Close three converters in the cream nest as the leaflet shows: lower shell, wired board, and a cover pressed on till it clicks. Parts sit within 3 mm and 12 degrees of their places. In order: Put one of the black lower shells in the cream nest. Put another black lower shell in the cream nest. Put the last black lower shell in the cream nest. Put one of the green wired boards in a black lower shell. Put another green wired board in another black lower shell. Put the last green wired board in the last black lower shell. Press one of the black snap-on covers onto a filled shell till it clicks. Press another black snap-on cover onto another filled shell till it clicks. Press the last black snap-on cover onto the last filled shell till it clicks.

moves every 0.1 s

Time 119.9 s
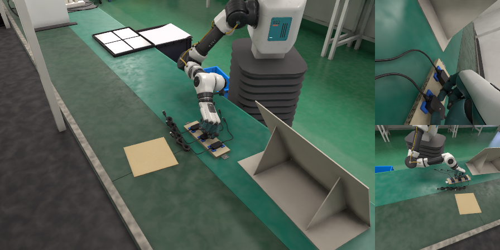C538 R518703480468591473556495417010t517529606i518564608m507545563r490543556l478542551e502674588

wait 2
R501499500501500500500t501511495i502487494
R502499501t501500500i500499500
R502499501501500500500t500497500i500502500
R502498501t499495501i499504500
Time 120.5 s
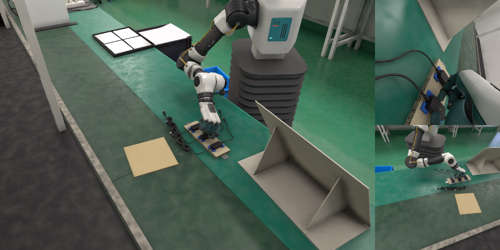C538 R519703481468591474556496417011t517528606i517564608m507545563r490543556l478542551e501673588

R501496501t499490500i499512499m500499503r500499502l500499501
R501495500t498490501i498512499m500499506r500497503l501498505
R501492500t500494499i499507499m500500506r500498506l500499503
R501488500i500502500m500500506r500499504l501498503
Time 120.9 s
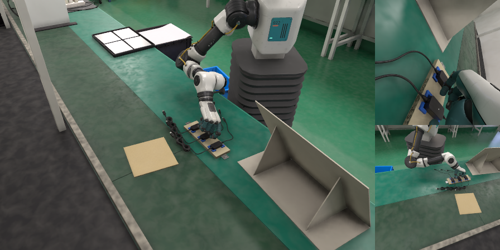C538 R519701481468591474556496417028t515517607i516577607m507544569r490540560l478540555e499672587

R498480499500504500500m499499505l501498503
R495473498500509500500r500500502
R490466497501517500500m500500502r500500502
R486461496501522500500r500500502l500500502
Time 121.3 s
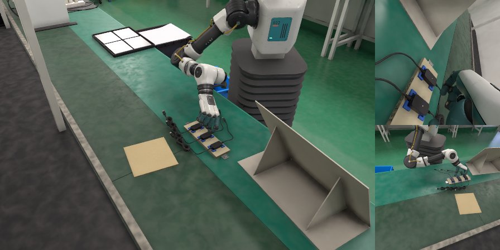C538 R516691480465591479545497411027t516518606i516577608m506543574r490540563l479538557e494668583

R484460495501524500500r500500502
R484462495501523501500r500500502
R487469497501519501500l500501501
R491475498501515501500
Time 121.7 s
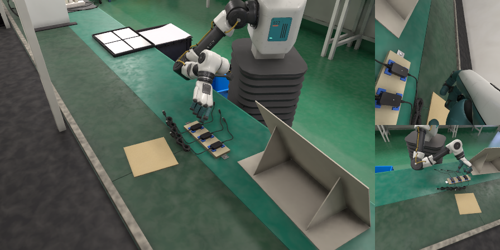C538 R509677479461592491516497401028t516518606i516577608m506544574r490540565l479539559e498672571

R495484499501509501500
hold
hold
hold
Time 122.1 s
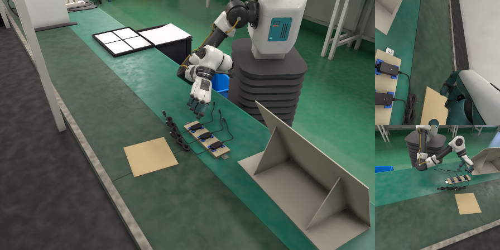C538 R508673479460592495508498400028t516518606i516577608m506544574r490540566l479539560e502674565

hold
hold
hold
hold
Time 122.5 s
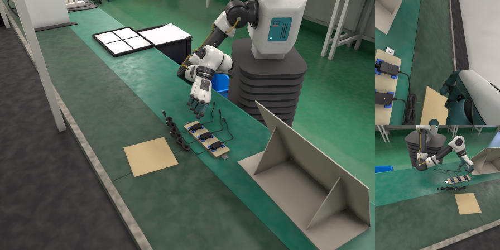C538 R507673479460591495508498400028t516518606i516577608m506544574r490540566l479539560e502675565

hold
hold
hold
hold
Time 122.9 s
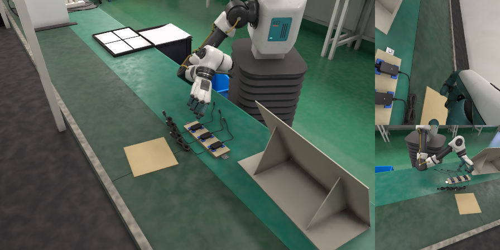C538 R507673479460591495508498400028t516518606i516577608m506544574r490540566l479539560e502675565

done
